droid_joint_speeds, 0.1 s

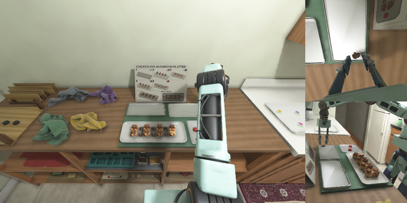R joints 10 66 -26 50 26 68 45, 660 -233 942, 0 0 -100, 97 24 0, 41. Torso joints 428. Base. Camera 3 135 1569, 73 0 -68, 1 -100 0

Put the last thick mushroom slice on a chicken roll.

[0.02, 0.11, 0.03, -0.02, 0.02, -0.08, 0.00, 0.73, 0.001, 0.000, 0.000, 0.00]
